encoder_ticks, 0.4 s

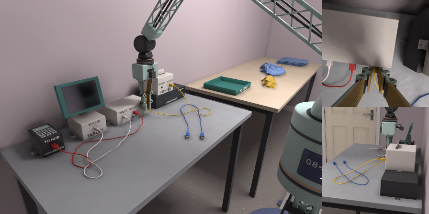R joints 77 50 94 0 37 13, 226 -816 886, 0 0 -100, -100 -1 0, 16. Torso joints 159. Camera 1011 -2 1358, -69 -61 -39, -67 74 1
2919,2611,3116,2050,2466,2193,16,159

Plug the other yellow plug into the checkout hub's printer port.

2918,2611,3117,2045,2466,2198,31,159
